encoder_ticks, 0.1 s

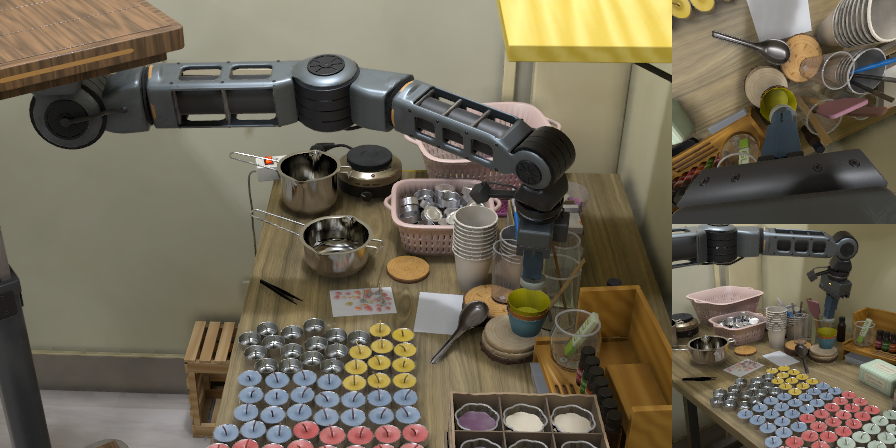R joints 30 94 99 43 92 93 154, 812 -533 150, 16 15 -98, 71 67 22, 1. Torso joints 212. Camera -153 -1492 1046, 46 72 -52, 84 -54 -2
2394,3117,3174,2536,3098,3101,3799,1,212

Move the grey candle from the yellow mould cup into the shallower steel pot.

2380,3121,3173,2564,3096,3103,3785,0,212
